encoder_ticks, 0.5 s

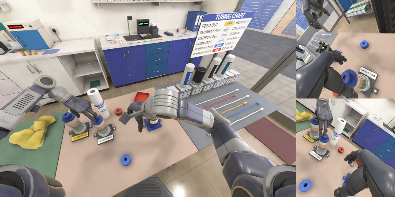R joints 12 65 -62 120 -131 99 -121, 359 61 1191, -9 16 -98, 85 52 1, 83, tips 15 -2 125, 23 96 125, 6 96 125, -10 40 66, -21 39 60. L joints 70 81 -83 74 116 -98 -94, 428 351 1113, 0 0 -100, 19 98 0, 91, tips 15 6 125, 24 -100 126, 6 -99 126, -10 -41 62, -21 -38 57. Torso joints 729. Base. Head 0 46. Camera 116 1 1591, 70 0 -72, 0 -100 0
2182,2791,1343,3413,556,3169,667,83,15,-2,125,23,96,125,6,96,125,-10,40,66,-21,39,60,2846,2965,1101,2893,3366,938,976,91,15,6,125,24,-100,126,6,-99,126,-10,-41,62,-21,-38,57,729,0,0,2048,2048,2569

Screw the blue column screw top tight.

2183,2791,1343,3412,557,3168,665,83,15,-2,125,23,96,125,6,96,125,-10,40,66,-21,39,59,3064,2969,1090,2986,3373,869,899,91,15,7,125,24,-100,126,6,-99,126,-10,-41,66,-21,-38,59,729,0,0,2048,2049,2569
